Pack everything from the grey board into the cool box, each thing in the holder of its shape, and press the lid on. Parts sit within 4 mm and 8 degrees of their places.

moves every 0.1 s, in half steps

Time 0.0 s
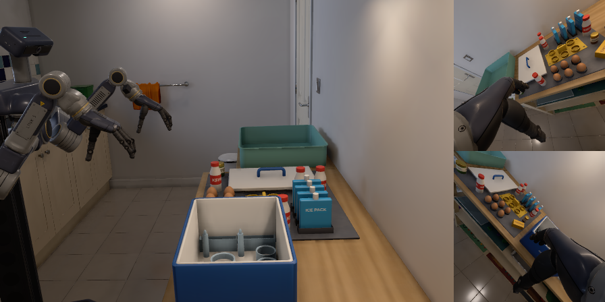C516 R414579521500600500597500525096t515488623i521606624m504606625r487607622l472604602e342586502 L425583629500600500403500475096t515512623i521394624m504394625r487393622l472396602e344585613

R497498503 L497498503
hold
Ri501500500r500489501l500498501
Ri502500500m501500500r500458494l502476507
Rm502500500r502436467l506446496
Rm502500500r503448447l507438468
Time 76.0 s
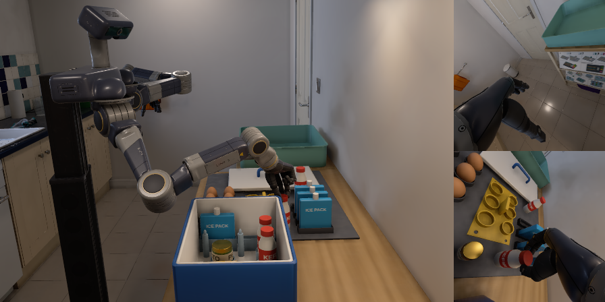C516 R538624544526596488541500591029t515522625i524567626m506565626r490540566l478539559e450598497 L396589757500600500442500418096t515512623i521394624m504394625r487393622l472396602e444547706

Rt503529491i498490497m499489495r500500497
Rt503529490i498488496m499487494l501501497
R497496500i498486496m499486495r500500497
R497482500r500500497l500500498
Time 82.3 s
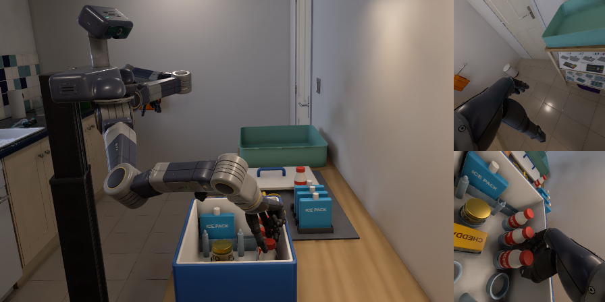C516 R520622469524596489542500591039t515519624i523574626m506574626r490540563l479540556e435589483 L397589757500600500442500418096t515512623i521394624m504394625r487393622l472396602e444547706

R497484500r500500502l500500502
R498466501t500505500i500495500m501495500r500500503l501499503
R500440503501504502500m501494500r500500502
R501424507504512505500t500505500e505466488
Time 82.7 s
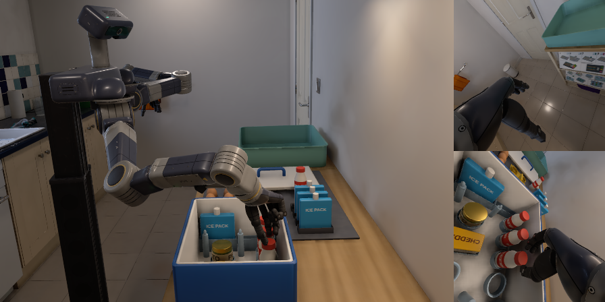C516 R520618469524596489542500591035t515521624i523572626m506572626r490540566l479539559e436586482 L397588757500600500442500418096t515512623i521394624m504394625r487393622l472396602e444547706

R507428520505520506500t501506499i500497499m500497499r500500499e504470489
R514446538505526509500t500501500i500499500m500500499r499500500
R525470560506530510500r499500500
R534488579506532510500m500501500r500500501
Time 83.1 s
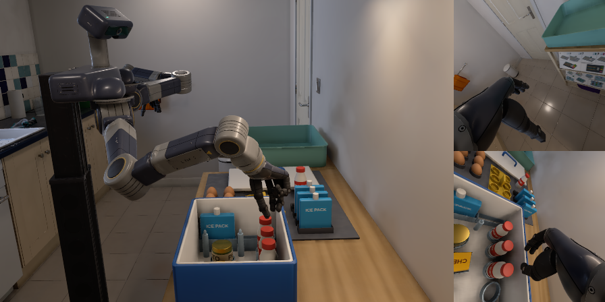C516 R524604477516598489559500581027t515526624i523568625m507568625r490540566l479539560e437582481 L396588757500600500442500418096t515512623i521394624m504394625r487393622l472396602e444547706

R539500591508532509500
R540504595509534508500
R540504598509534508500e526512517
R540502598511534506500e530506516
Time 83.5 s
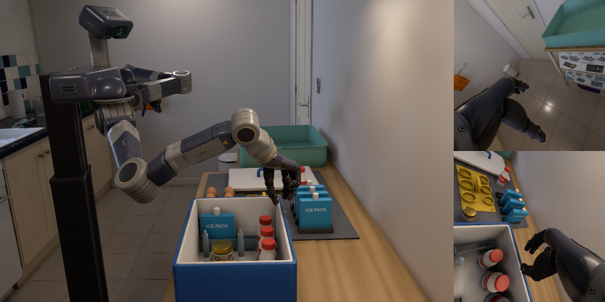C516 R533605497506600492577500564028t515525624i523568626m507569625r490540566l479539560e442586485 L397589757500600500442500418096t515512623i521394624m504394625r487393622l472396602e445547706

R540502595511534506500e534506521
R538504596511534506500e541504526
R538504596511532504500e543502529
R538504596511532504500
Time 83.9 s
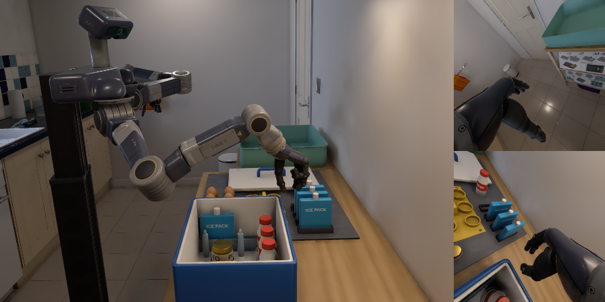C516 R542606518500600499590500543028t515525624i523568626m507569625r490540566l479539560e451587490 L397589757500600500442500418096t515512623i521394624m504394625r487393622l472396602e444547706

R539502594512534505500
R539504594513534502500
R537504595513534502500
R537504595513532502500e548492546
